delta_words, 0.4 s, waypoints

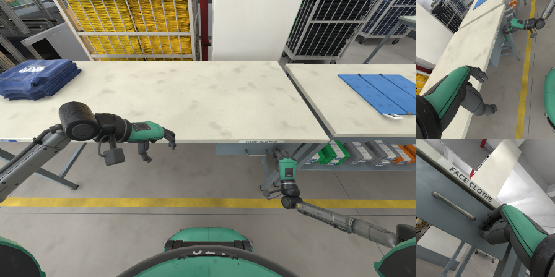R 329 583 363, 0 37 93, 0 -93 37, 2, tips 15 38 125, 24 55 125, 6 56 126, -9 40 66, -21 39 60. L -156 383 244, 0 100 -1, -76 -1 -65, 67, tips 15 -6 124, 24 -88 125, 6 -88 125, -10 -40 66, -21 -39 60. Base. Head 0 45. Camera 1284, 0 79 62, 100 0 0

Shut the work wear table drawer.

R left 1 up 3 away 16 tipaway 0 open 11t500500500i505522504m500501500r500500500l500500500 L down 1 away 1 tipaway 0 open 1t499500501m500500500r500500500l500500500 B500500500
